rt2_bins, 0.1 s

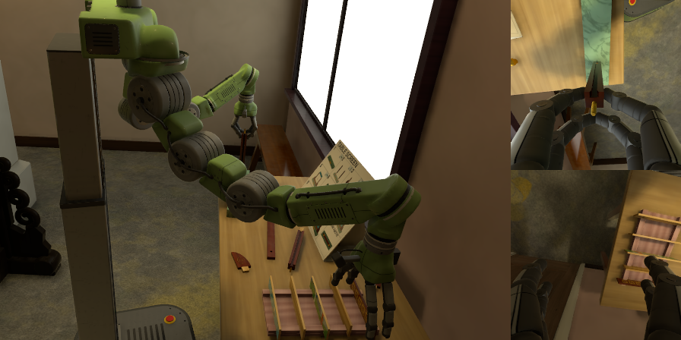R 426 -644 245, -4 3 -100, 3 100 2, 126, tips 18 -74 147, 18 74 147, -18 74 147, -18 -74 147. L 492 369 228, 5 8 -100, -93 37 -1, 16, tips 18 14 144, 18 -18 146, -18 -5 141, -18 5 141. Base. Camera -32 -1171 842, 32 84 -43, 94 -32 8

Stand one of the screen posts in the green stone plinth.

0 128 128 128 128 128 128 0 128 128 128 128 128 128 128 128 128 128 128 128 128 128 128 128 128 128 254 128 128 128 128 128 128 128 128 128 128 128 128 128 128 128
